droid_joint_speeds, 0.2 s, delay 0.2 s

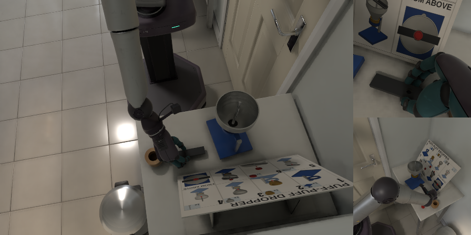R joints 15 49 7 94 86 24 -80, 644 25 868, 0 47 -88, 100 -2 0, 21, tips 15 29 124, 23 65 125, 6 66 125, -10 40 59, -21 40 54. Torso joints 681. Base. Camera 909 5 1790, -40 2 -92, 18 98 -6

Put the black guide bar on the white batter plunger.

[-0.11, -0.46, -0.18, 0.05, -0.49, 0.20, 0.65, 0.93, 0.000, 0.000, 0.000, 0.000, 0.000, 0.000, 0.000, 0.000, 0.000, 0.000, 0.000, 0.000, 0.000, 0.000, 0.000, 0.000, 0.000, 0.000, 0.00]
